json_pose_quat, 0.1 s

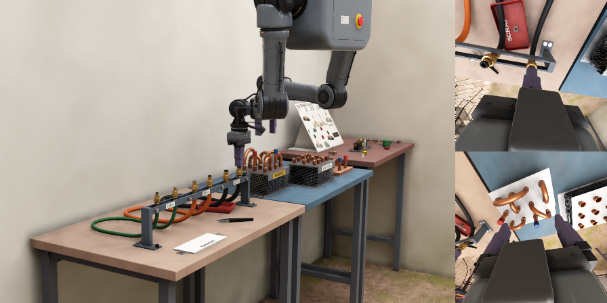R 476 -327 253, 0 0 -100, 0 -100 0, 94. L 351 15 176, 0 1 -100, 15 -99 -1, 0. Base. Camera -1073 1828 592, 62 -76 -16, -77 -63 1
{"right": {"position": [0.476, -0.327, 0.253], "rotation": [0.000, 1.000, 0.000, 0.000], "gripper": 0.094}, "left": {"position": [0.351, 0.015, 0.176], "rotation": [0.003, -0.997, -0.075, 0.001], "gripper": 0.000}, "base": [0.000, 0.000, 0.000]}

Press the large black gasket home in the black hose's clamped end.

{"right": {"position": [0.476, -0.327, 0.254]}, "left": {"position": [0.351, 0.017, 0.191], "gripper": 0.014}}
